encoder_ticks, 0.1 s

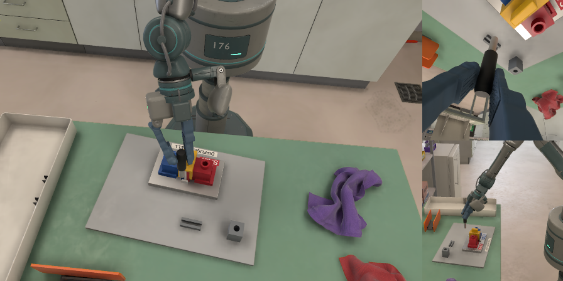R joints 20 38 112 -96 -17 68, 634 -143 198, 52 12 -85, -21 98 1, 19. Torso joints 313. Camera 970 -149 760, -56 9 -83, 6 100 7
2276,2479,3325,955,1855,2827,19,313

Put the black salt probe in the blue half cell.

2324,2451,3393,1053,1842,2697,10,313
